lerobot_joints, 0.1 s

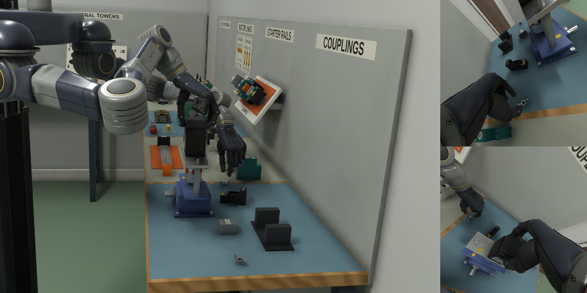R joints 9 86 -68 102 55 -98 63, 445 54 247, 0 0 -100, 94 34 0, 50, tips 15 13 125, 24 78 125, 7 79 125, -10 42 56, -22 41 51. L joints 68 68 -90 87 91 -59 -40, 502 258 52, 0 0 -100, -60 80 0, 14, tips 15 -26 124, 15 -67 125, 6 -44 74, -10 -40 66, -22 -39 59. Torso joints 551. Base. Camera 730 -1155 529, -17 95 -27, 98 19 5
{"right_j1.pos": 9.3, "right_j2.pos": 86.2, "right_j3.pos": -68.4, "right_j4.pos": 102.4, "right_j5.pos": 55.3, "right_j6.pos": -97.7, "right_j7.pos": 63.4, "right_grip.pos": 53, "right_thumb_x.pos": 14.7, "right_thumb_y.pos": 13.1, "right_thumb_z.pos": 124.5, "right_index_x.pos": 23.9, "right_index_y.pos": 78.4, "right_index_z.pos": 125.2, "right_middle_x.pos": 6.5, "right_middle_y.pos": 78.7, "right_middle_z.pos": 125.3, "right_ring_x.pos": -10.0, "right_ring_y.pos": 41.9, "right_ring_z.pos": 55.9, "right_little_x.pos": -21.8, "right_little_y.pos": 41.4, "right_little_z.pos": 51.0, "left_j1.pos": 67.8, "left_j2.pos": 68.2, "left_j3.pos": -90.1, "left_j4.pos": 87.4, "left_j5.pos": 90.8, "left_j6.pos": -58.7, "left_j7.pos": -39.8, "left_grip.pos": 15, "left_thumb_x.pos": 15.2, "left_thumb_y.pos": -26.1, "left_thumb_z.pos": 124.4, "left_index_x.pos": 15.1, "left_index_y.pos": -66.7, "left_index_z.pos": 125.3, "left_middle_x.pos": 6.3, "left_middle_y.pos": -43.6, "left_middle_z.pos": 74.3, "left_ring_x.pos": -9.8, "left_ring_y.pos": -40.0, "left_ring_z.pos": 66.0, "left_little_x.pos": -21.7, "left_little_y.pos": -39.0, "left_little_z.pos": 59.1, "t1.pos": 550.6, "forward.pos": 0.0, "left.pos": 0.0, "turn_left.pos": 0.0}

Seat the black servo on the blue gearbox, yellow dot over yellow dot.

{"right_j1.pos": 9.4, "right_j2.pos": 86.2, "right_j3.pos": -68.5, "right_j4.pos": 102.4, "right_j5.pos": 55.3, "right_j6.pos": -97.7, "right_j7.pos": 63.5, "right_grip.pos": 61, "right_thumb_x.pos": 14.7, "right_thumb_y.pos": 9.3, "right_thumb_z.pos": 124.5, "right_index_x.pos": 23.9, "right_index_y.pos": 82.0, "right_index_z.pos": 125.2, "right_middle_x.pos": 6.5, "right_middle_y.pos": 82.3, "right_middle_z.pos": 125.3, "right_ring_x.pos": -10.0, "right_ring_y.pos": 40.9, "right_ring_z.pos": 59.9, "right_little_x.pos": -21.8, "right_little_y.pos": 40.9, "right_little_z.pos": 54.0, "left_j1.pos": 67.8, "left_j2.pos": 68.2, "left_j3.pos": -90.1, "left_j4.pos": 87.4, "left_j5.pos": 90.8, "left_j6.pos": -58.7, "left_j7.pos": -39.8, "left_grip.pos": 15, "left_thumb_x.pos": 15.3, "left_thumb_y.pos": -26.0, "left_thumb_z.pos": 124.4, "left_index_x.pos": 14.5, "left_index_y.pos": -67.0, "left_index_z.pos": 125.4, "left_middle_x.pos": 6.4, "left_middle_y.pos": -43.5, "left_middle_z.pos": 74.8, "left_ring_x.pos": -9.8, "left_ring_y.pos": -40.1, "left_ring_z.pos": 65.4, "left_little_x.pos": -21.5, "left_little_y.pos": -39.0, "left_little_z.pos": 59.1, "t1.pos": 550.6, "forward.pos": -0.1, "left.pos": -0.2, "turn_left.pos": 0.0}
